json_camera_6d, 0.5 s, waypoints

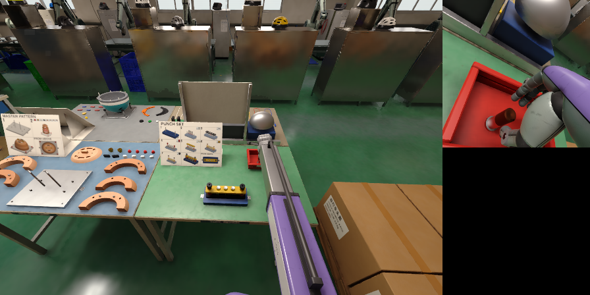R 260 42 1165, 0 76 66, 34 -62 71, 42, tips 15 19 122, 21 76 123, 4 76 123, -13 77 119, -28 78 107. Base. Camera 894, 0 -75 -66
{"arm": {"position": [0.260, 0.042, 1.165], "rotation": [-0.939, -0.226, 0.258, 0.343, -0.615, 0.710], "gripper": 0.042, "thumb": [0.015, 0.019, 0.122], "index": [0.021, 0.076, 0.123], "middle": [0.004, 0.076, 0.123], "ring": [-0.013, 0.077, 0.119], "little": [-0.028, 0.078, 0.107]}, "base": [0.000, 0.000, 0.000]}

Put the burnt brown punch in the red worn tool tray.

{"arm": {"position": [0.253, 0.041, 1.062], "rotation": [-0.939, -0.226, 0.257, 0.343, -0.615, 0.710], "gripper": 0.079, "thumb": [0.015, 0.000, 0.122], "index": [0.021, 0.094, 0.122], "middle": [0.004, 0.096, 0.123], "ring": [-0.013, 0.095, 0.120], "little": [-0.028, 0.094, 0.103]}, "base": [0.000, 0.000, 0.001]}
